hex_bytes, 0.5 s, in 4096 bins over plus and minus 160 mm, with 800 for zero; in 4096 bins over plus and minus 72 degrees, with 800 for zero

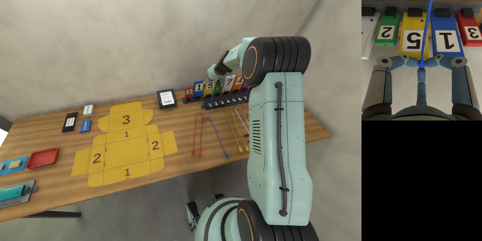R 181 560 726, -15 81 57, -94 -30 17, 15, tips 0 -16 132, 14 9 132, -13 7 131. Base. Camera 1509, 0 82 58, 100 0 0

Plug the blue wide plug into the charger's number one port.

8497A48747F07F5806E308007E08088298288117D881980F800800800
